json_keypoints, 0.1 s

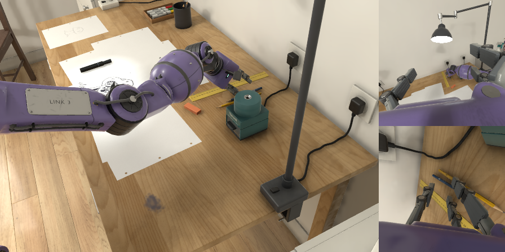R 789 -583 42, 52 -42 -75, -58 47 -67, 40. L 509 -111 533, 51 -86 -7, -86 -51 2, 128. Camera -174 -791 768, 67 29 -68, 33 -94 -8
{"right": {"points": [726.3, -533.5, 131.0, 806.1, -597.3, 61.4, 771.5, -569.4, 21.6]}, "left": {"points": [447.5, -7.8, 541.6, 445.0, -148.6, 534.5, 572.2, -72.9, 531.9]}}

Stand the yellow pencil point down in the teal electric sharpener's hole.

{"right": {"points": [714.1, -523.6, 124.8, 794.0, -587.6, 55.5, 759.3, -559.7, 15.5]}, "left": {"points": [447.5, -7.9, 541.5, 444.9, -148.7, 534.4, 572.1, -73.1, 531.8]}}
